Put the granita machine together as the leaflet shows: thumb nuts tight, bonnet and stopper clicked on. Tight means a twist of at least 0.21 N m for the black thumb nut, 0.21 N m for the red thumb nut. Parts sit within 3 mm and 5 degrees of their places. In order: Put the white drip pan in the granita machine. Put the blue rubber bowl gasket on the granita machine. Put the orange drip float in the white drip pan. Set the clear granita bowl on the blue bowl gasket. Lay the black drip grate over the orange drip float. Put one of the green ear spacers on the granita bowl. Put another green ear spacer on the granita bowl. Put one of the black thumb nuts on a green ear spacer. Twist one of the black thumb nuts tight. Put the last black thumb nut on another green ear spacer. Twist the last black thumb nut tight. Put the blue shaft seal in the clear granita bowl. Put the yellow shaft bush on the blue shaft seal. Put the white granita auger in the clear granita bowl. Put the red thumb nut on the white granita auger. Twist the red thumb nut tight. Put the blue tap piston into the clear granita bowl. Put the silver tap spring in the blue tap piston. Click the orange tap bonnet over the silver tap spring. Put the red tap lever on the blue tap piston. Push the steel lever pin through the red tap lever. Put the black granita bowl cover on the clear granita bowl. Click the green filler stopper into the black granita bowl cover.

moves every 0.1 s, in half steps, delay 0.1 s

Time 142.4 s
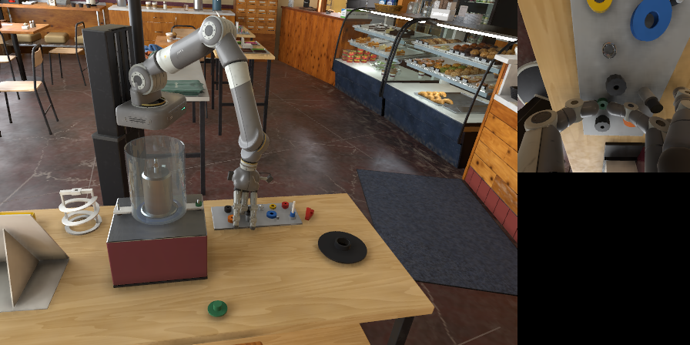C528 R492695540485599495520498402011t500480658i530616664m500515660r470618663e467548591

R500498500i500492505r500492505
R500486500i500492505r500492505
R498470501500502500500i500492505r500492505
R492448506500514500500i500492505r500492505
R481432512500526500500i500491504r500492504
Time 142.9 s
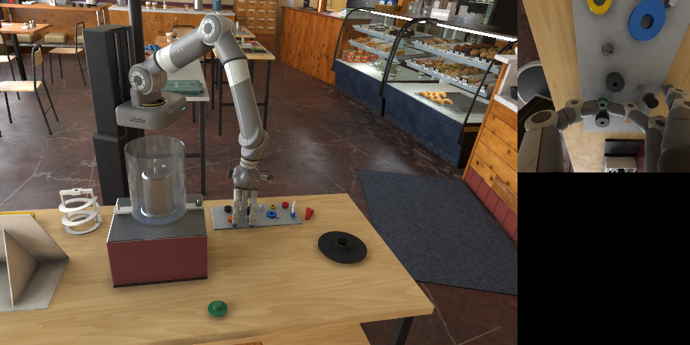C528 R492691540485599495519498402011t500480658i530604672m500514660r470605671e466545592

R459416516501544502500r500493503e458438525
R439408519501558502500i500496502r500494502
R428408515500568500500
R426414509501574502500
R426420502503576500500
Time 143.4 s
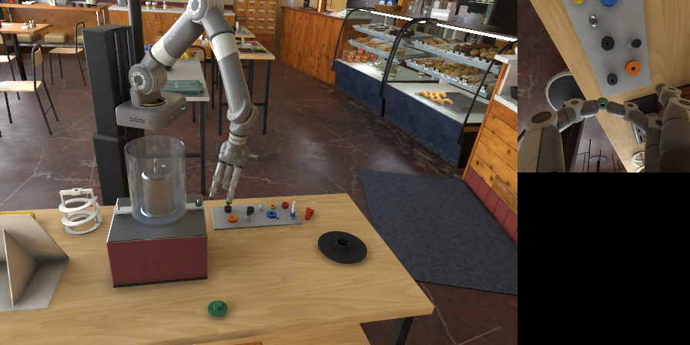C528 R479669544485599501474497403011t500480658i530595676m500514660r470595676e453528600

R428426495503576500500
R428430492502574503500
R430432488502576503500
R431436485501576502500
R430436481501576502500
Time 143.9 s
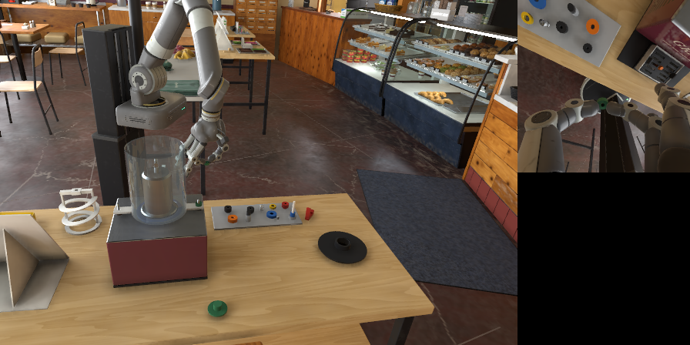C528 R460648544491599512416499446011t500480658i530595676m500514660r470594676e438516606

R430438478501574502500
R432440474501574502500
R428440469501576502500
R428440465501576502500
R425442459501574502500
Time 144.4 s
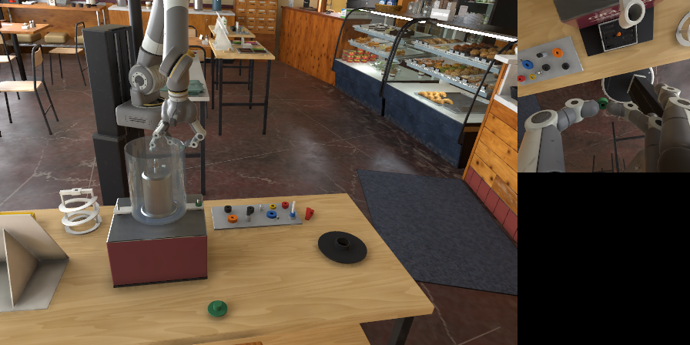C528 R440630537502599515401499517011t500480658i530595676m500514660r470594676e424509609

R425442452501572502500
R422444441501572502500
R421448430501570502500
R425460419501562502500
R431472407500552500500
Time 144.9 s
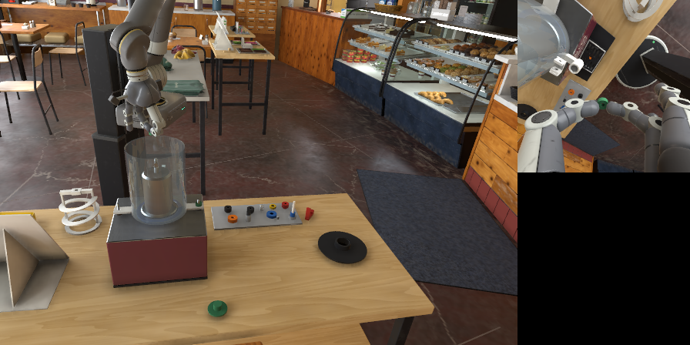C528 R419614523511599511437498578011t500480658i530595676m500514660r470594676e420508606

R444490402500532500500
R457506399498512501500
R472526398
R483544399
R495564405
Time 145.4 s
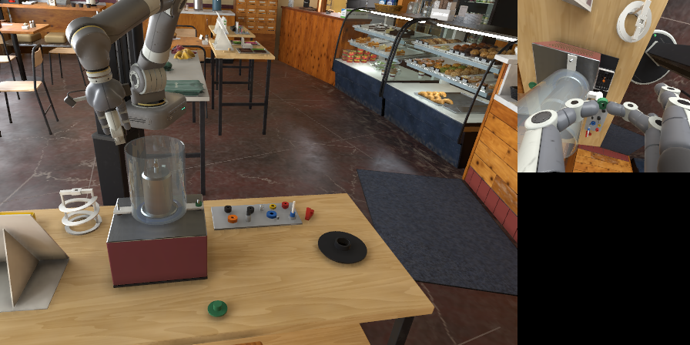C528 R405613496514599509460497592011t500480658i530595676m500514660r470594676e428522580

R508580413
R516588432497500500500
R519586453
R518576474
R516566488
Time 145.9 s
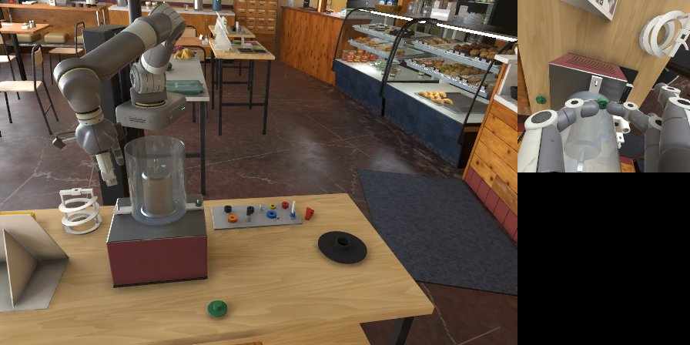C528 R406634474513599509460497592011t500480658i530595676m500514660r470594676e429541558

R509550495
R504534499
R501518502
hold
hold
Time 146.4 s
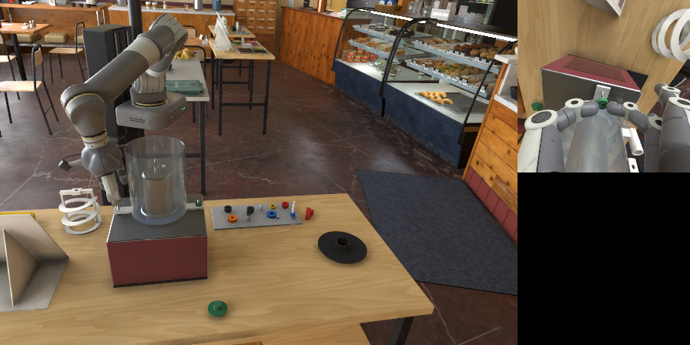C528 R408646473514599508460498592011t500480658i530595676m500514660r470594676e431547555

hold
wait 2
R503502500
R503506500502500499500
R502510499
R499516498
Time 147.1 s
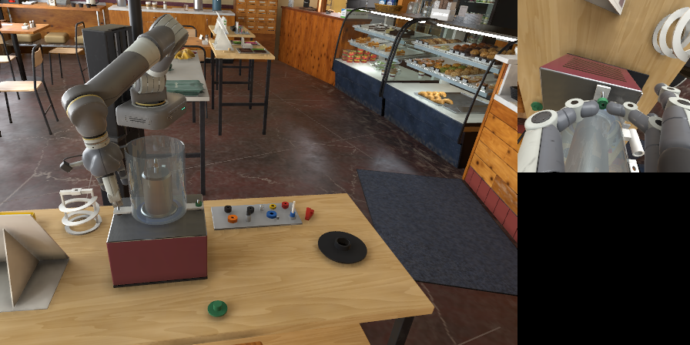C528 R408647473514599509460498592011t500480658i530595676m500514660r470594676e431547555

R498522501
R500524503
R500522500
R500516500
R500508500
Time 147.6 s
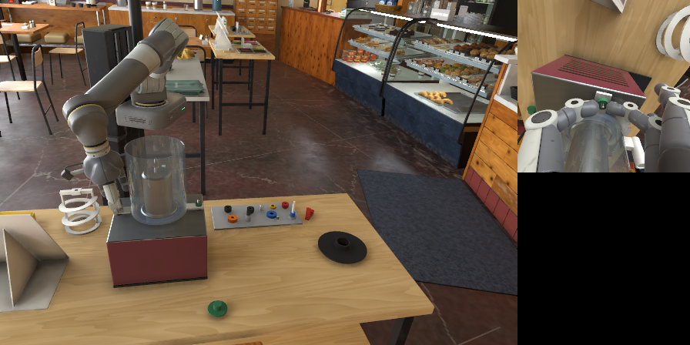C528 R408653473514599509460497592011t500480658i530595676m500514660r470594676e432550553

hold
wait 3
Rt500503499m500496498
Rt500501500m500499500
Rt500498500m500502500
Rt500497500m500503500
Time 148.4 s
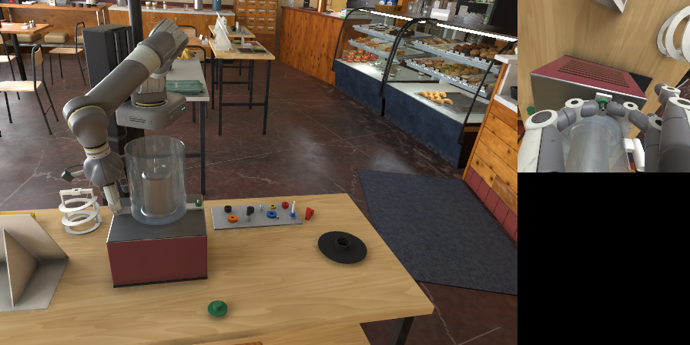C528 R408653473514599509460498592011t500480658i530595676m500514661r470594676e432550553

Rt500495500i500502499m500506500r500502499
Ri500516492m500507500r500516492
Ri500519489r500519490
Ri500516490r500521487
Ri500511492r500515489
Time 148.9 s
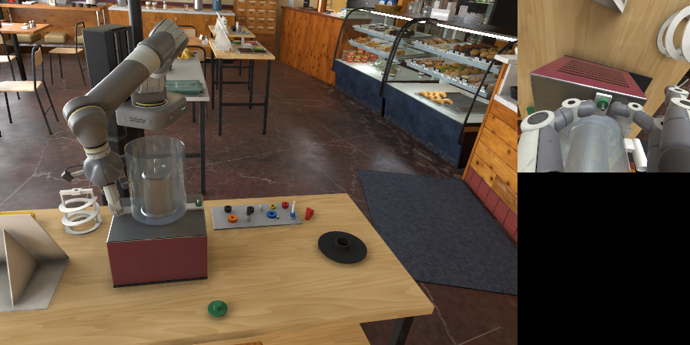C528 R408653473514599509460498592023t500476658i530610668m500522661r470610668e432550553

Ri500511491r500511492
R500494500i500509493r500506495
R500484500
R500474500r500501499
R501466502
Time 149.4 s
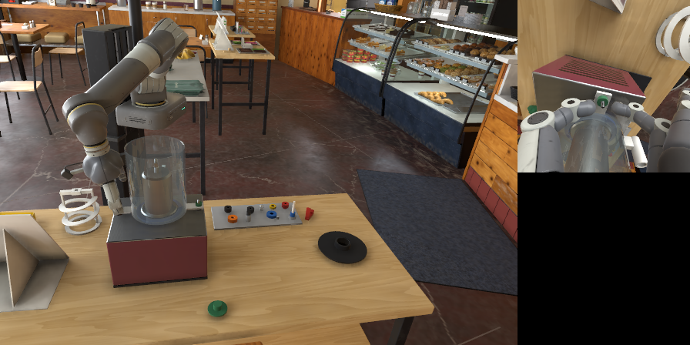C528 R408651472514599509460498592024t500475658i530624658m500522661r470624658e432549553

R500468500i500501499
R500476500
R500486500
hold
hold
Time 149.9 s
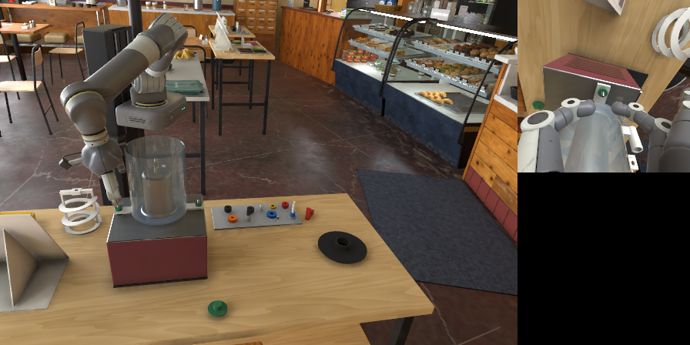C528 R408644473514599508460498592024t500475658i530625657m500522661r470624657e431546555

hold
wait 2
R490486497
R482472493
R488460494
R499456498
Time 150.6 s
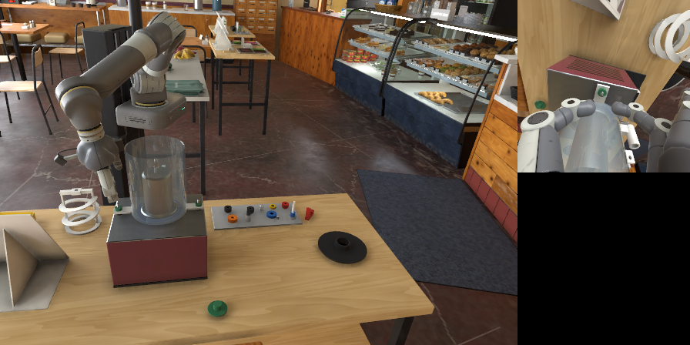C528 R406640472514599509460498592024t500475658i530625657m500522661r470624657e429545555

R511466504
R516484508
R512496506
R504500502
hold
